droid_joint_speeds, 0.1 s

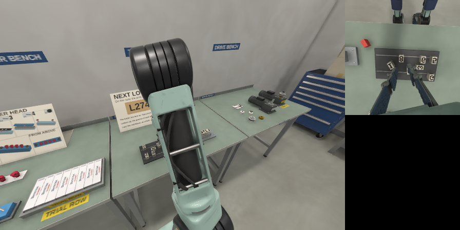R joints -12 22 -25 111 11 49 -35, 469 -77 94, 1 -1 -100, -27 96 -2, 33. Torso joints 330. Base. Camera -2 96 633, 73 -37 -58, -45 -89 0

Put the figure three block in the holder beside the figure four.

[-0.39, 0.07, -0.04, 0.00, 0.08, -0.02, 1.06, 0.76, 0.000, 0.000, 0.000, 0.00]
